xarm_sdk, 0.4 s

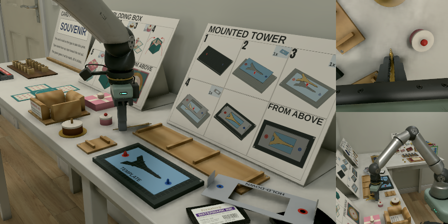R 529 0 13, 0 0 -100, 45 89 0, 8. Base. Camera 59 -741 379, 61 71 -35, 76 -64 1
arm.set_servo_cartesian([529.4, 0.1, 12.9, 179.8, 0.0, 153.4])
arm.set_gripper_position(62)
base.move(0.0, 0.0, 0.0)

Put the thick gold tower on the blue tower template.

arm.set_servo_cartesian([531.5, 5.0, 12.8, 179.8, 0.0, 165.6])
arm.set_gripper_position(54)
